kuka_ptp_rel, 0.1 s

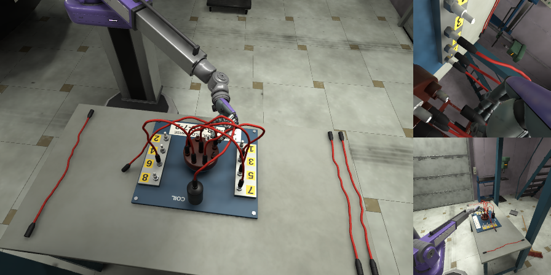R joints -57 74 284 -101 -45 22, 682 636 167, 91 -41 -8, 41 91 0, 9, tips 16 35 121, 23 60 122, 8 58 122, -8 28 64, -17 31 57. Torso joints 715. Base. Camera 1147 644 823, -57 -5 -82, -12 99 2

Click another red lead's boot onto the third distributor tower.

PTP_REL {A1 0.42, A2 -0.43, A3 5.0, A4 -1.01, A5 0.25, A6 0.90}
GRIP(0.0)
